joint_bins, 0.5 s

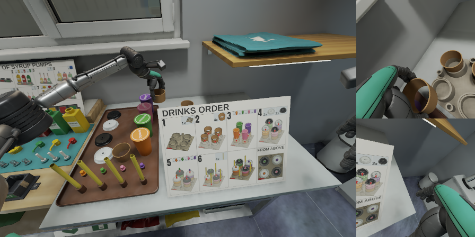R joints 77 77 -48 136 64 -102 76, 426 -284 235, 0 0 -100, 89 -46 0, 96, tips 15 -12 123, 21 106 124, 4 106 125, -13 107 122, -28 104 102. L joints 91 50 -74 79 68 -65 25, 665 283 175, 0 0 -100, -100 8 0, 66, tips 15 -8 124, 24 -88 125, 6 -89 125, -10 -40 62, -21 -39 57. Torso joints 224. Base. Camera 152 24 484, 73 23 -64, 27 -96 -4

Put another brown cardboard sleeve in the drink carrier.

128 128 128 128 128 128 128 255 128 128 128 128 128 128 128 128 128 128 128 128 128 128 128 109 93 123 78 136 162 92 135 128 128 128 128 128 128 128 128 128 128 128 128 128 128 128 128 128 128 128
